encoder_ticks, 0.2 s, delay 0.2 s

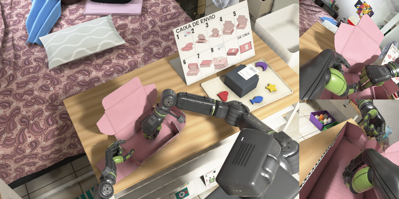R joints 61 18 -56 75 84 -76 -46, 516 -5 15, 0 2 -100, 0 100 2, 0, tips 16 35 121, 22 44 123, 6 42 121, -10 43 56, -22 42 51. L joints 24 48 -31 101 107 -27 28, 517 128 90, 3 -98 -20, -100 -3 1, 26, tips 15 -18 124, 15 -76 125, 6 -43 74, -10 -41 65, -22 -39 59. Torso joints 334. Base. Camera -99 410 1347, 48 -33 -81, -62 -78 -5
2739,2255,1410,2897,2999,1185,1520,0,16,35,121,22,44,123,6,42,121,-10,43,56,-22,42,51,2317,2589,1692,3193,3265,1743,2365,26,15,-18,124,15,-76,125,6,-43,74,-10,-41,65,-22,-39,59,334,0,0,2048

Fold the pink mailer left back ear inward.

2739,2255,1411,2899,2998,1184,1521,0,17,47,118,21,41,121,6,41,121,-11,43,56,-21,41,51,2314,2584,1690,3188,3264,1743,2363,28,15,-18,124,15,-76,125,6,-43,74,-10,-40,67,-21,-40,58,334,0,0,2048
